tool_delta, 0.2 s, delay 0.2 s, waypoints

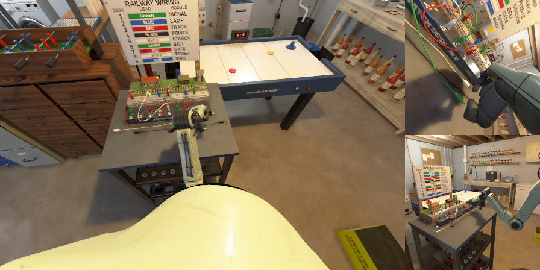R 5 626 517, 40 91 11, -3 -10 99, 10, tips 23 35 129, 23 78 130, 8 52 90, -13 48 80. Base. Camera 668, 0 81 58, 100 0 0

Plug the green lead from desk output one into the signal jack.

R501496535500500500496t500503499i501497499m500500498r500500499 B500500500
